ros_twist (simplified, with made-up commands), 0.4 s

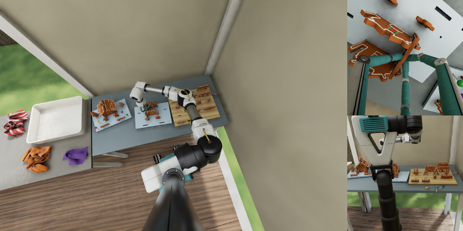R 581 21 82, 2 -3 -100, 20 98 -3, 6, tips 0 -13 199, 5 6 200, -7 5 198. Base. Camera 29 -27 1185, 33 -14 -93, -40 -92 0

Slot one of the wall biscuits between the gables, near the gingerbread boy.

twist: {linear: {x: -0.003, y: 0.000, z: 0.047}, angular: {x: 0.00, y: 0.00, z: 0.00}}
gripper: {position: 0.025}
thumb: {thumb_x: 0.000, thumb_y: -0.019, thumb_z: 0.001}
index: {index_x: 0.029, index_y: 0.013, index_z: 0.000}
middle: {middle_x: -0.019, middle_y: 0.009, middle_z: 0.002}
cmd_vel: {linear: {x: 0.000, y: 0.000}, angular: {z: 0.000}}
